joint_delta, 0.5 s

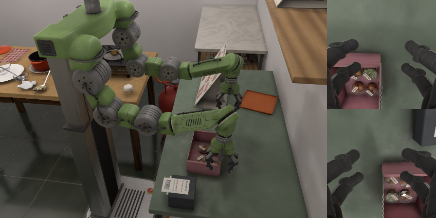R joints 4 15 59 37 57 -144 -126, 595 -230 185, 0 0 -100, -100 1 0, 56, tips 19 -36 146, 18 35 147, -18 36 147, -18 -36 146. L joints -2 16 61 33 54 -140 -124, 600 180 186, 0 0 -100, 100 -1 0, 62, tips 19 39 146, 18 -39 147, -18 -39 147, -18 39 147. Torso joints 772. Base. Camera 589 -1062 1098, -21 77 -61, 97 23 -4

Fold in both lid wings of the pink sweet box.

R485503510475549519522485t500508500i500491500m500492500r500508500 L481511501475546524522486t500493500i500508500m500508500r500492500 B500500500
